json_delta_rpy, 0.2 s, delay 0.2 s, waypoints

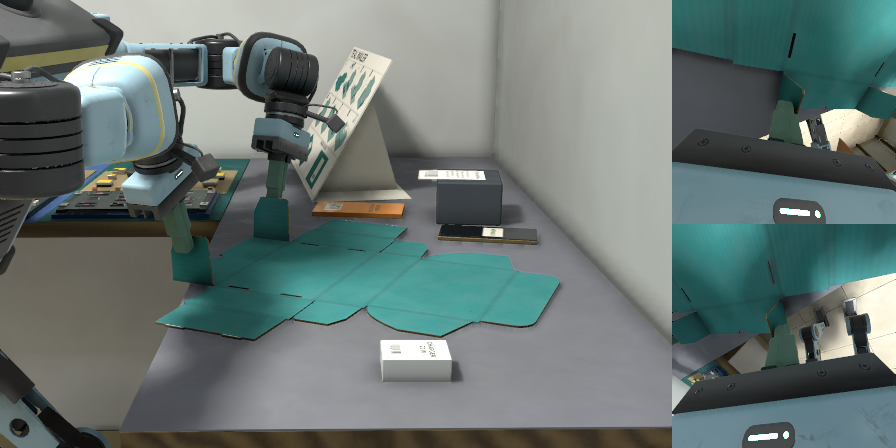R 366 -8 65, 7 33 -94, -20 -92 -34, 0. L 418 246 66, -7 -33 -94, -20 -92 34, 0. Base. Camera 799 -1055 383, -20 95 -26, 98 21 0

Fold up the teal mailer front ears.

{"right": {"position": {"x": 10.9, "y": 50.4, "z": -23.1}, "rotation": {"roll": 0.6, "pitch": -0.2, "yaw": 0.0}}, "left": {"position": {"x": -10.3, "y": -51.0, "z": -21.5}, "rotation": {"roll": -0.5, "pitch": 0.2, "yaw": 0.0}}, "base": {"forward": 0.0, "left": 0.4, "turn_left": 0.0}}
